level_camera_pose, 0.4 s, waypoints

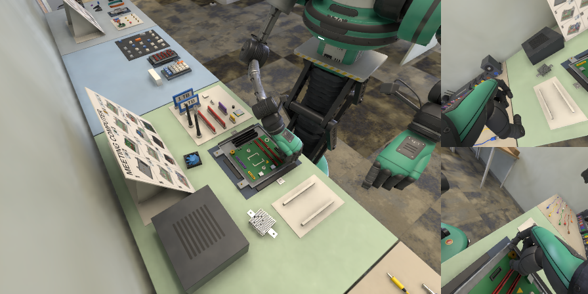R 208 677 475, 1 100 0, 82 -1 -57, 8, tips 7 31 125, 25 62 125, 6 45 70, -10 42 62, -21 41 55. L 337 489 273, -1 100 0, 74 1 67, 24, tips 17 -20 107, 16 -74 108, 6 -44 74, -10 -40 66, -21 -39 59. Base. Camera 703, -4 79 61, 100 5 0
R552669369501600500582499443008t500500500i500500500m500500500r500500500l500500500 L584622318499600500574501567024t500500500i500500500m500500500r500500500l500500500 B500500500

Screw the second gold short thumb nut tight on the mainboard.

R552669369501600500582499443000t504516499i497484497m500500499 L584622318499600500574501567025
